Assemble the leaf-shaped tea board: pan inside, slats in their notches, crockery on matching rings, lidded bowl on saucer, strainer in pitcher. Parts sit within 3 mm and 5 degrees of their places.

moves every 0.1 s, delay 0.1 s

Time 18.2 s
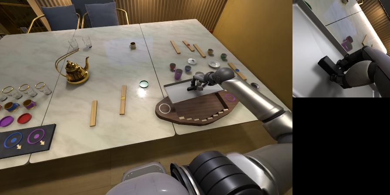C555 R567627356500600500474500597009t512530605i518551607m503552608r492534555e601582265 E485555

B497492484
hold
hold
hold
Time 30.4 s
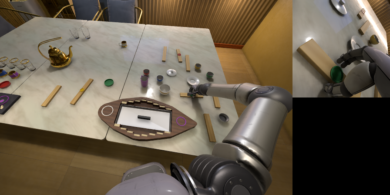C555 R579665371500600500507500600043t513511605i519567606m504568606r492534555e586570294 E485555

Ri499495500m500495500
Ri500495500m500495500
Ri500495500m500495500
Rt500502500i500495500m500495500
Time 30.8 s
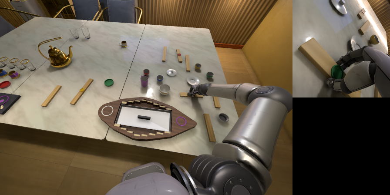C555 R579665371500600500506500600030t514519605i518562606m503562606r492534555e586570294 E485555

Rt500504499i500495499m500494499
Rt500506499i499494499m500494499
Ri499493499m500493498
Rt500509499m500493498
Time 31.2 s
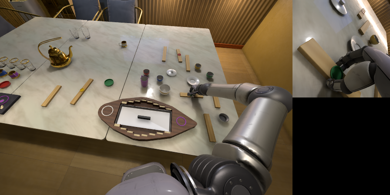C555 R579665371500600500507500600028t514518605i518559605m503559606r492534555e586570294 E485555

Rt500510499i500493499
hold
hold
R500491499
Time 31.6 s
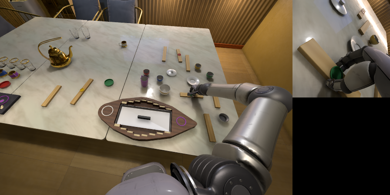C555 R579665371500600500507500600028t514518605i517558606m503558606r492534555e586569294 E485555

R499481499
R498465498500499500500
R494453495500495499500
R482455487499486499500e516480476
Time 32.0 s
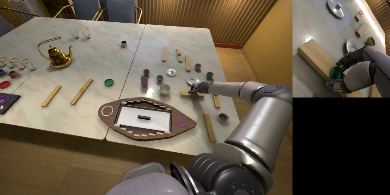C555 R579658371500600500506500600028t514517606i518558606m503557606r492534555e587567292 E485555

R470465479498475498500
R460478473497467498500
R456486471497463498500
R454491470496461498500
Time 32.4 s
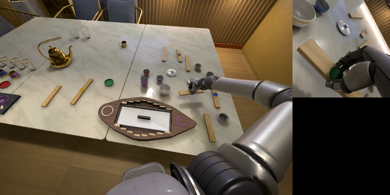C555 R571647365502600498480502598028t514517606i518558606m503557606r492534555e592561285 E485555

R454493470496460498500
R454494470497460498500
R454494470497460498500
R454494469497461498500
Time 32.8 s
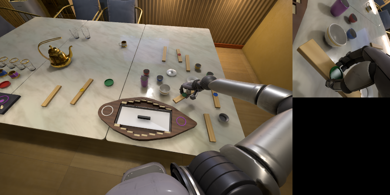C555 R556645356506600496442507581028t514517606i518558606m503557606r492534555e595563281 E485555

R455494469497461498500
R457494471497463498500
R460495473497465498500
R468496478498472498500
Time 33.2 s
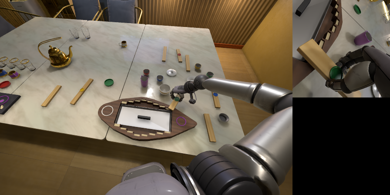C555 R543644347510599496414511550028t514517606i518558606m503557606r492534555e594563283 E485555

R476497484498479499500
R484498489499487499500
R489498493499491500500
hold
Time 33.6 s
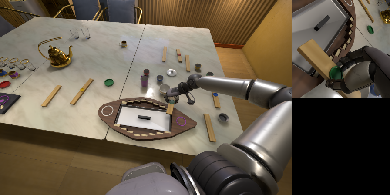C555 R535643342513599496405513529028t514517606i518558606m503557606r492534555e591561286 E485555

hold
hold
R499499499
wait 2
B496500503
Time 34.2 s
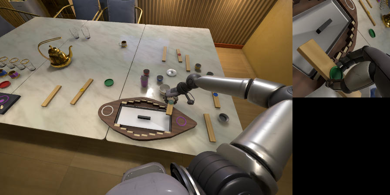C555 R534643341512599496404513526028t514517606i518558606m503557606r492534555e591561287 E485555

B484500510
B468499519
R500497495 B456498525
B452498527
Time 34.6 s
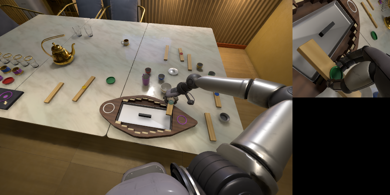C555 R535643340513599496404513526028t514517606i518558606m503557606r492534555e592561285 E485555

B457498524
B471499517
B488499508
hold
